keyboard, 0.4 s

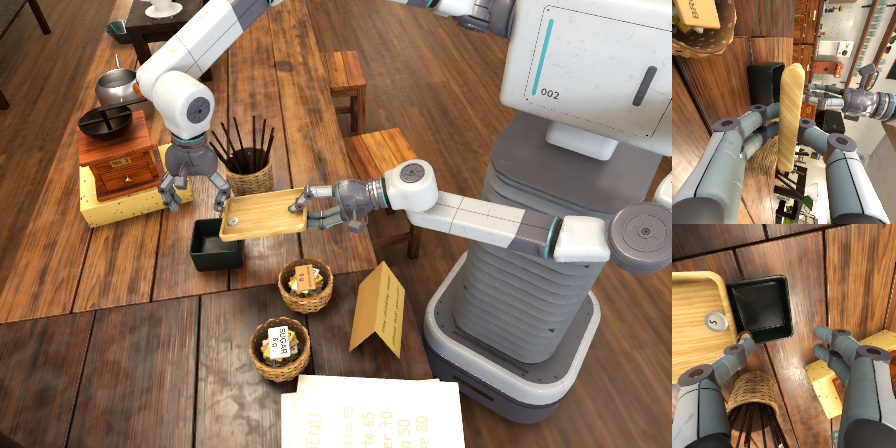R -301 661 694, -16 99 0, -99 -16 0, 64, tips 0 -41 145, 12 40 147, -12 40 147. L -100 673 675, -97 26 0, -26 -97 0, 0, tips 0 9 145, 12 -8 146, -12 -8 146. Camera 1592, -3 72 69, 100 4 0

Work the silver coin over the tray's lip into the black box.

R> d26 r23 s10 L> x1
